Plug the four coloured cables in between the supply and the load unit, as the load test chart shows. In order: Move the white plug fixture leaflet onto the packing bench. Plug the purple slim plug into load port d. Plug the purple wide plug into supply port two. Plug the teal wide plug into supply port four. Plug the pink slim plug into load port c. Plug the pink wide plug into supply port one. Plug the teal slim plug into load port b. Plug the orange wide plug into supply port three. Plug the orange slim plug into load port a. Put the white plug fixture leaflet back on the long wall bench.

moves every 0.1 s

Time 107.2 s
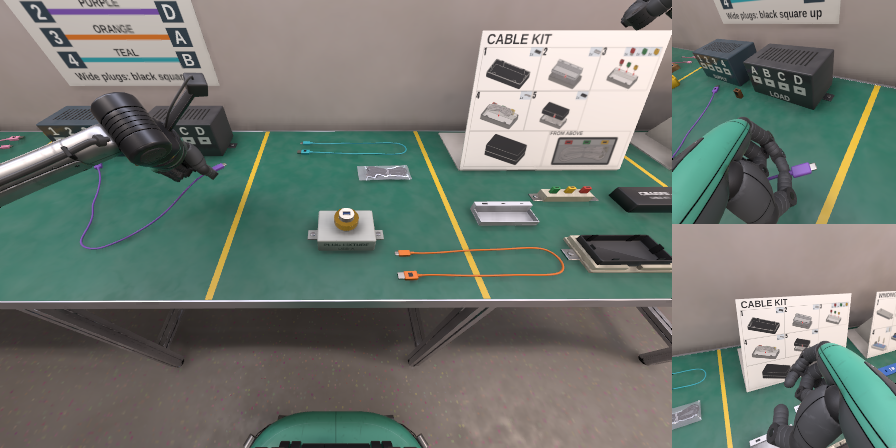C550 R581513336466590527563500578011t517529606i517565607m506543574r490540566l479539560e620511238 L430577352526591534580500441000t518461607i520450609m507455562r490457556l478458551e379542256 E500535

L462508527498480502500t502484490i503515488
L463508526498480502500t502483489i503516487
L465508526498481502500t503481487i504517486e513501518
L469507527499484501500t503480486i504518485e515499519
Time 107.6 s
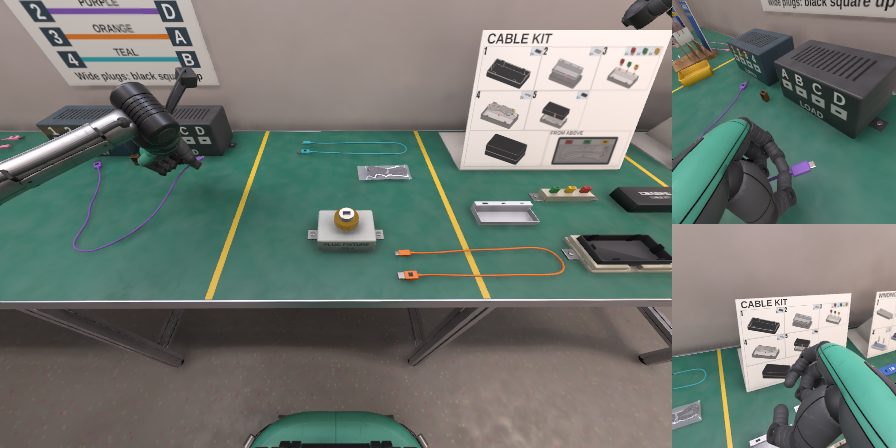C550 R581513336466590527563500578011t517529606i517565607m506543574r490540566l479539560e620511238 L414581363514592536594500465000t518460607i519450608m507455563r490457556l478458551e384544263 E500535

L474506526499487501500
L482505523499491501500
L489504519499494501500
L495502514
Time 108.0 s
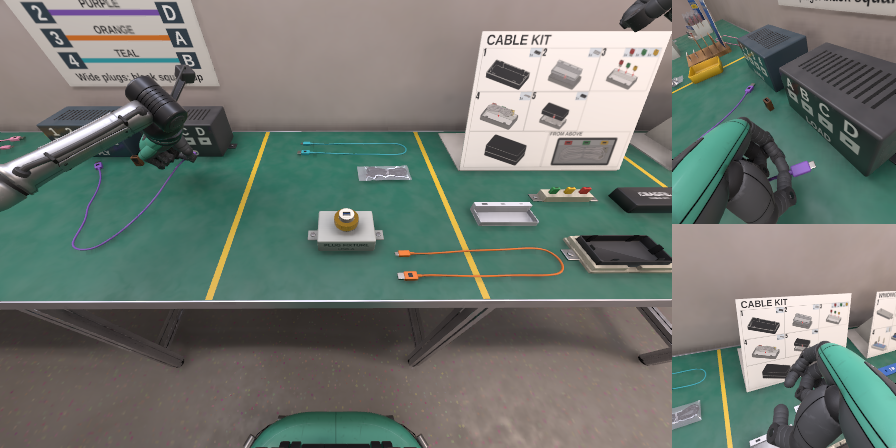C550 R581514336466590527563500578011t517529606i517565607m506543574r490540566l479539560e620511238 L407584372509593536597500476000t518460607i519450608m507455563r490457556l478458551e391545270 E500535

L499501509
L500500504t502484490i503515488m500499499
Lt501489493i502511492r499499499l500500499
L500499500t501490494i502510493
